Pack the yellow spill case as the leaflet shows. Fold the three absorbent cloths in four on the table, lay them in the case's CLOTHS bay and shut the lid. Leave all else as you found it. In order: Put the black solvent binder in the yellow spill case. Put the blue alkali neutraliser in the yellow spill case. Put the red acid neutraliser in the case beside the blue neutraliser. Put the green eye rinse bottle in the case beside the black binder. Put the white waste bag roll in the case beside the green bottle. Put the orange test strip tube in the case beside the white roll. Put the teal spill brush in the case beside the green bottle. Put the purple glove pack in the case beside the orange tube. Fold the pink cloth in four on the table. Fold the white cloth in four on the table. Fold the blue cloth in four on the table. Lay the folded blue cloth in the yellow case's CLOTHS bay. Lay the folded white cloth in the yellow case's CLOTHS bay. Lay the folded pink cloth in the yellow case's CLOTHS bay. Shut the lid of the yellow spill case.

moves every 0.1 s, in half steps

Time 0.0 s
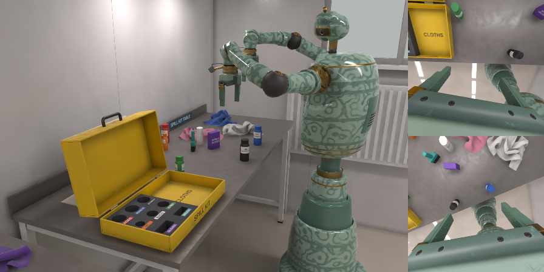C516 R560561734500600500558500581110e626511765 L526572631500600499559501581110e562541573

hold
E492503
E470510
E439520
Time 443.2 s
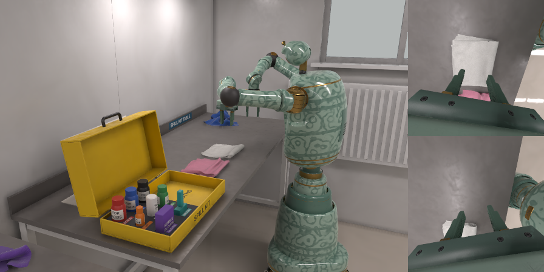C516 R573620770500600500598500480050e609542829 L532620726500600501581501441050e530567654

B502444500
B501441500
B501439500
B502442500
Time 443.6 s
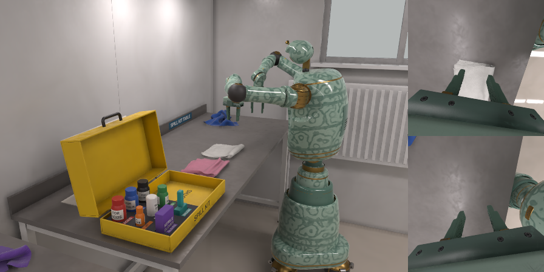C516 R584620793500600499598500480050e620542852 L543620750500600501581501441050e540567677

B502445500
B501451500
B501458500
B501467500
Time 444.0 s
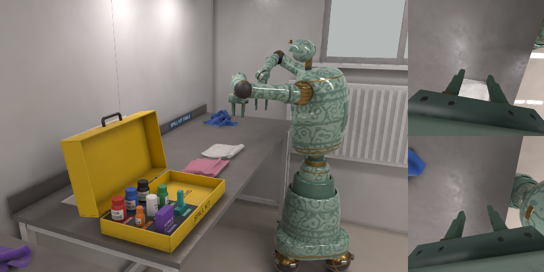C516 R593620813500600499598500480050e629542871 L552620769500600500581501441050e549567696

B501478500
B500489500
hold
L500500496500500500500
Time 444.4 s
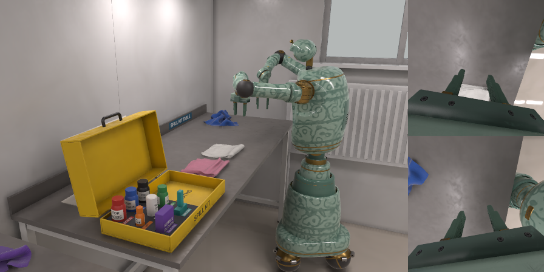C516 R595620818500600499598500480050e631542877 L554620775500600500581501441050e551567702

hold
hold
hold
hold
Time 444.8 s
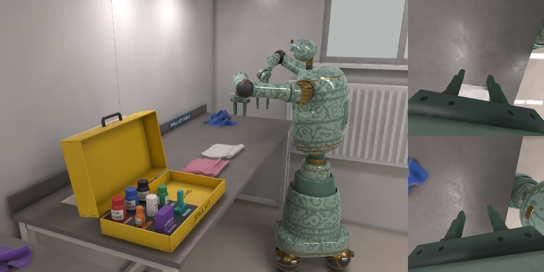C516 R595621818500600499598500480050e631542877 L554620775500600500581500441050e551567702

hold
hold
R508500507 L501500515503494501500
R515502517500502500503 L501502533504486500503
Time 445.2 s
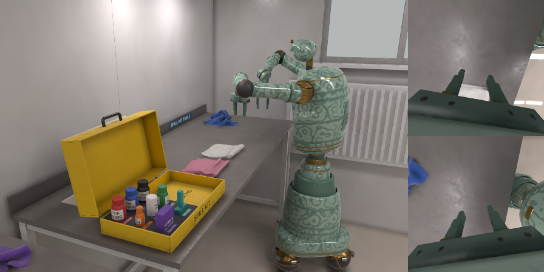C516 R596621819500600500598500480050e632542877 L554621775500600501582501442050e551567702

R522504527 L503504552504480500500
R527504533500502500503 L503504565507474501500
R531504536500504500500 L501504571508472503503
R531506536500504500503 L501504571510470502505
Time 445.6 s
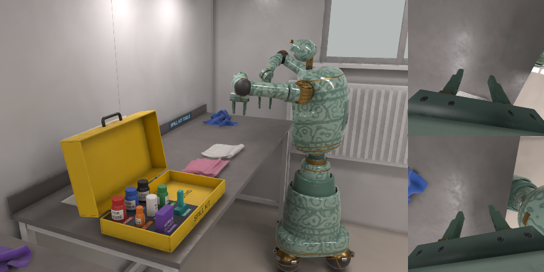C516 R601622825500600499598500478056e638543883 L554622789499600505591503458056e550567713

R531506536502504499500 L501504575510470502500
R530506534 L502506577509470500500
R527504532500502500500 L499508576509470500500
R523504529500504500500 L498510574509472500504
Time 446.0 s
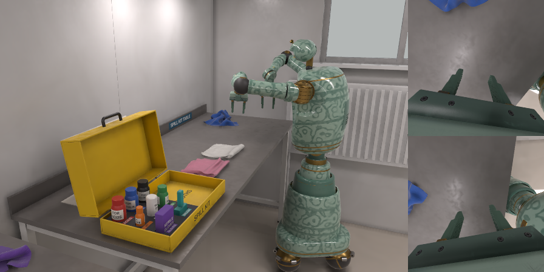C516 R607623833500600499597500476059e647544889 L554623805497599510598505480058e550567727

R519504522 L498510574511474499500
R515502517502502499503 L495512576511476499500
R515502517 L495514576508476498500
R513504518 L496514578508476498504
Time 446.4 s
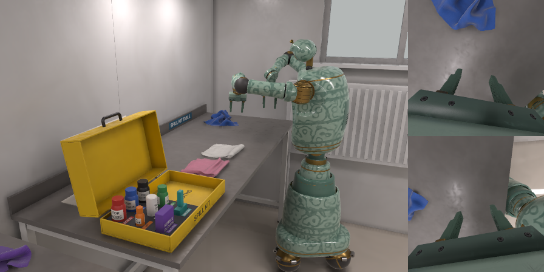C516 R611624837500600500597500474062e652545892 L553626821496599515600505498062e553569740

R513504518500502500500 L496514578511476499500
R514504515 L495514576511476499500
R513502514 L495514576508476498500
R512502516500502500503 L496512573508476498503
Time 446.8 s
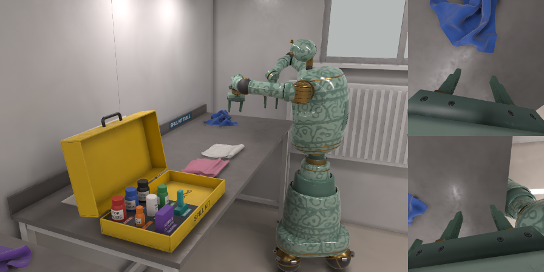C516 R613625841500600500596500473062e656546894 L552630838494598520599502517066e559573755

R511502514 L497510566509478500500
R510502511 L496510555509482500500
R508502507 L496508542506486499500
R505502506 L497504530504490500500
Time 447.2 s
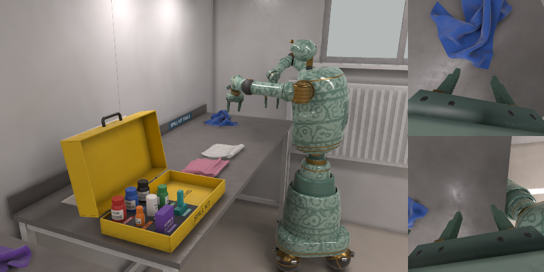C516 R615625844500600500596500473065e660547896 L551632850493597523595500530069e566575766

R504500503500502500500 L499500516
hold
hold
hold
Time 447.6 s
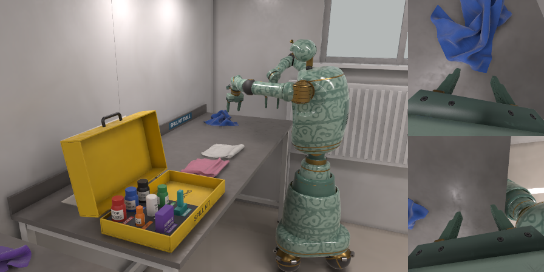C516 R616626844500600500596500472065e660547896 L551632852492597524595500532069e567576767

hold
hold
L500510500500506500500
L501522502500514500500
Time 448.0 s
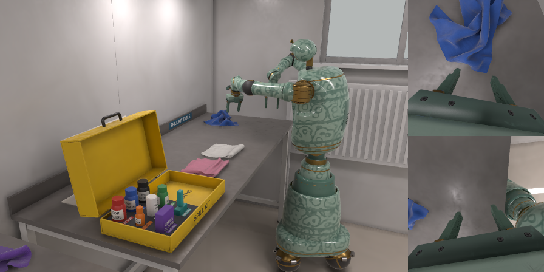C516 R616625844500600500596500472065e660547896 L551634853492597525596500529069e567576767

L502532504500520500500
L501538506498526501497
L501544506498528501500
L501546506500528500500
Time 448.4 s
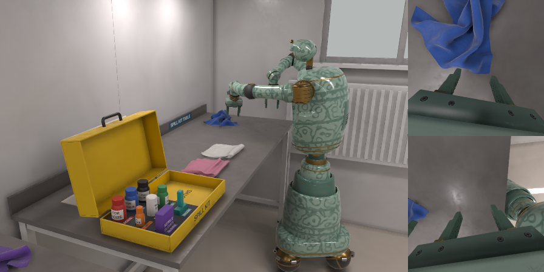C516 R616626844500600500596500472065e660547896 L551642854497597525599500510066e569582770

L501548506500522500500
L500548509498512501500
L500542509500506500500
L502534508
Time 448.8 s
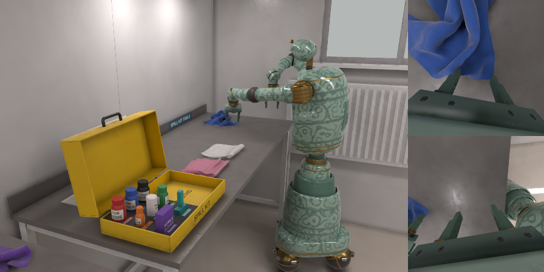C516 R616626844500600500596500472065e660547896 L551652856500597524600500501066e575589774

L501528506
L500520504
hold
hold
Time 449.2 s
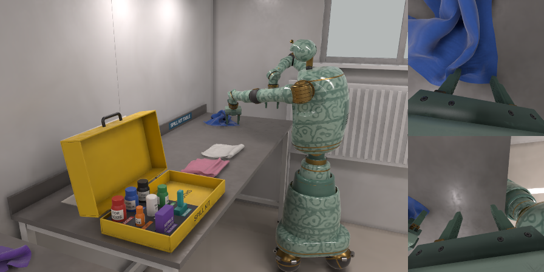C516 R616626844500600500596500472065e660547896 L551656857500597524600500501066e579591777

L500498500
hold
hold
hold
L500502500
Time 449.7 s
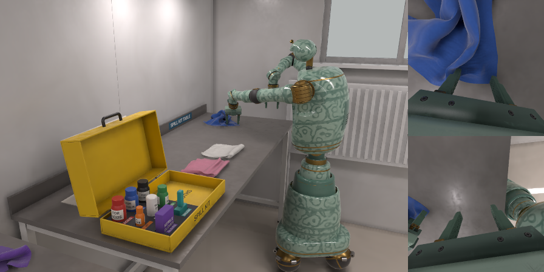C516 R616626844500600500596500472065e660547896 L551656857500597525600500501066e579591777

L500504500
L503504501
L503504501
L500504500
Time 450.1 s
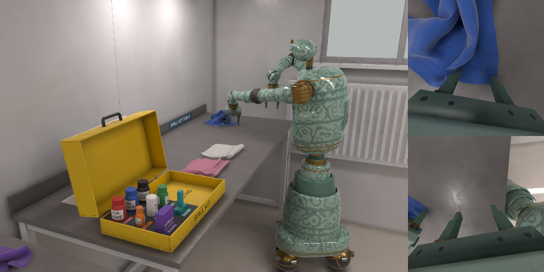C516 R616626844500600500596500472065e660547896 L551657857500597525600500501066e580591778

L500504500
L500504500
hold
L502504499
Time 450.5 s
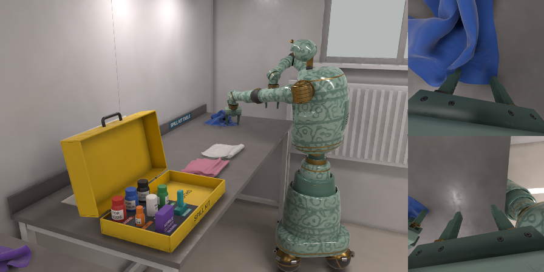C516 R616625844500600500596500472065e660547896 L551657857499597525600500501066e582591779

hold
hold
L502504499500500500495
L504504498500500500490
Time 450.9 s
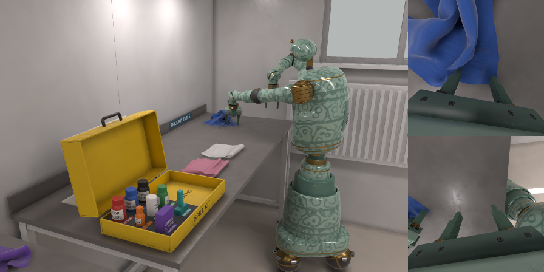C516 R616626844500600500596500472065e660547896 L551657857499597525600501501056e581591779

hold
L503504496499500498495
L505504496
L505504497499500498496
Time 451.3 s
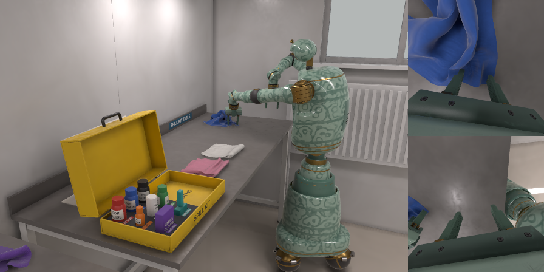C516 R616626844500600500596500472065e660547896 L551657857499597524600501501048e580591778

hold
L505504497500500500495
hold
L503504496499500498495
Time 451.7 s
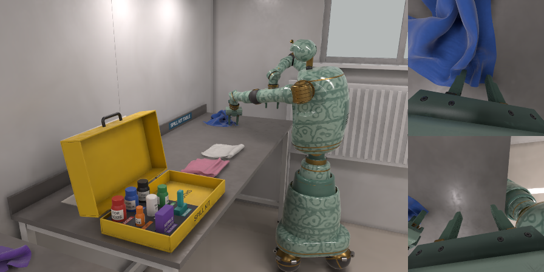C516 R616625844500600500596500472065e660547896 L552657857499597525600501501038e579592777

L503504496
L505504496499500498495
hold
L503504496500500500495
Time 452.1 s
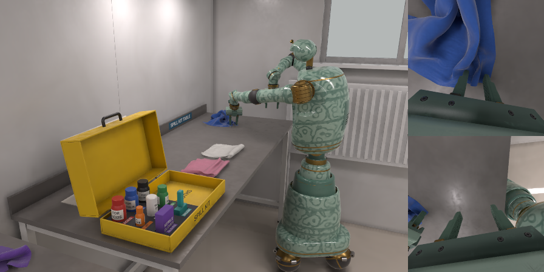C516 R616625844500600500596500472065e660547896 L552657856499597524600501501028e578592776

hold
L505504497499500498495
hold
L505504496500500500496
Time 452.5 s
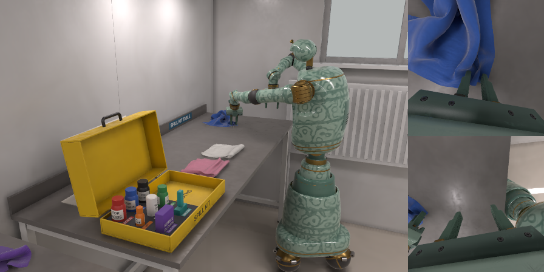C516 R616625844500600500596500472065e660547896 L553657856499597524600501501019e577592776

hold
L503504496499500498495
hold
L505504497500500500495
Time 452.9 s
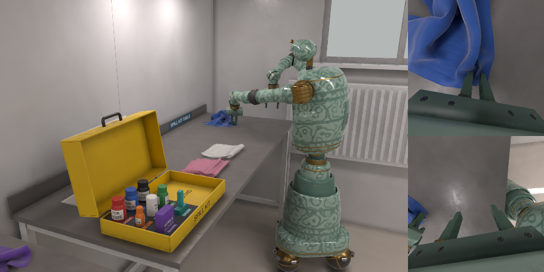C516 R616625844500600500596500472065e660547896 L553657856499597524600500501011e576592775

hold
L503504496500500500497
L504504498499500498500
L503504496
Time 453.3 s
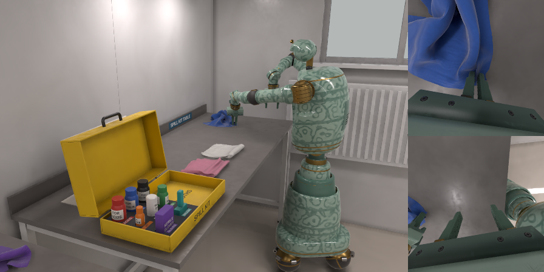C516 R616625844500600500596500472065e660547896 L554657856499597524600500501009e575592774

hold
L503504496
hold
hold
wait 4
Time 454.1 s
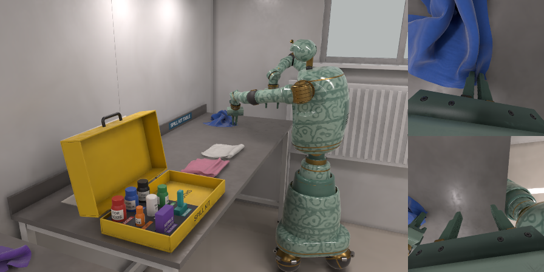C516 R616625844500600500596500472065e660547896 L554657855499597524600500501009e575592773

L500500500
hold
hold
hold
L500498500
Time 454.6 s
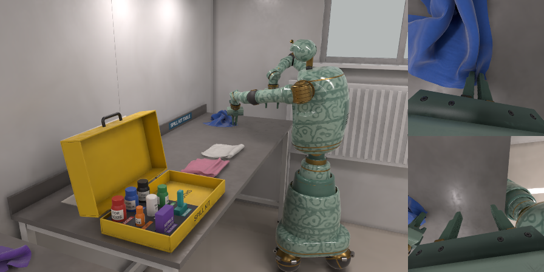C516 R616625844500600500596500472065e660547896 L554657856500597524600500501009e575592774

hold
hold
hold
L502500499500500500505
hold
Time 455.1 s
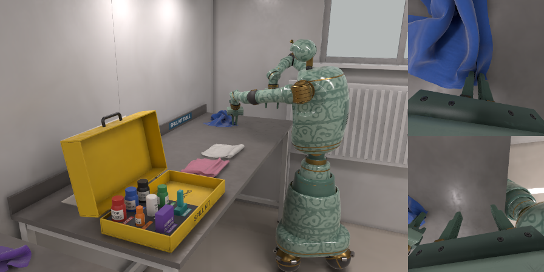C516 R616625844500600500596500472065e660547896 L554657856500597524600500501013e575592774

L500500500500500500493
L499500498500500500493
hold
L502500499500500500495
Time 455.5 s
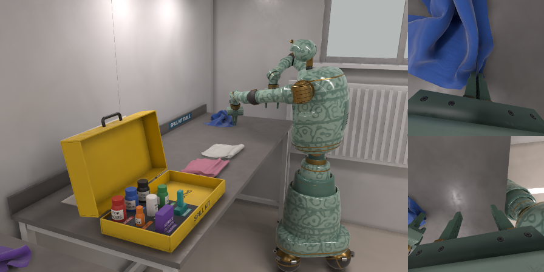C516 R616625844500600500596500472065e660547896 L554657856500597524600500501003e575592774

hold
hold
hold
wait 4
L501500497
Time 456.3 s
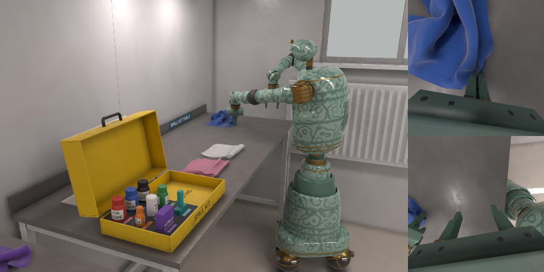C516 R616626844500600500596500472065e660547896 L554657856500597524600500501003e575592774

hold
hold
hold
L505494491
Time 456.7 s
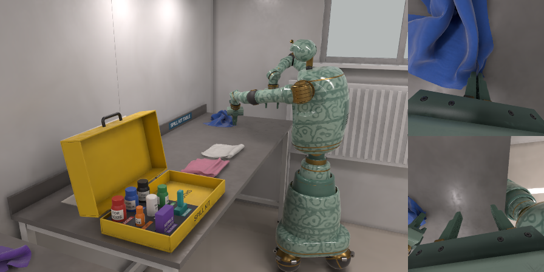C516 R616626844500600500596500472065e660547896 L554657855500597524600500501003e575592773

L509486482498502501500
L515472475496504502500
L518460469494504501500
L519454466493506499500
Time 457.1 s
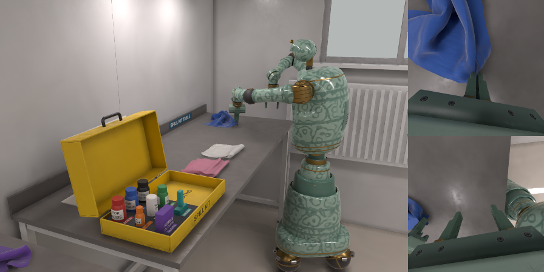C516 R616626844500600499596500472065e660547896 L558651849499598521600501499003e568589767

L520452464493506499500
L520452464493506499500
L520452464494506501500
L522454463494504501500
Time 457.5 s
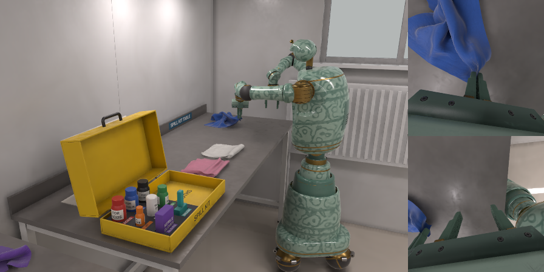C516 R616626844500600499596500472065e660548896 L562641842499598517600502495003e562583760

L521456461493504499500
L517460458493508499500
L517464454494510501500
L517468449494510501500
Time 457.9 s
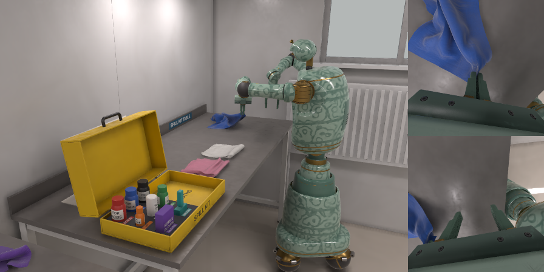C516 R616626844500600499596500472065e660548896 L566633832499599513599502490003e558577754

L516470446493512499500
L514474446493512499500
L515474444493512499500
L514474442494512501500
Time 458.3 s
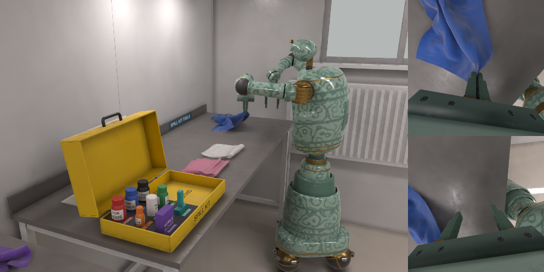C516 R616626844500600499596500472065e660548896 L569627820500600509598502481003e554572745

L515474444494512501500
L515476444493512499500
L515476444493512499500
L515476444494512501500
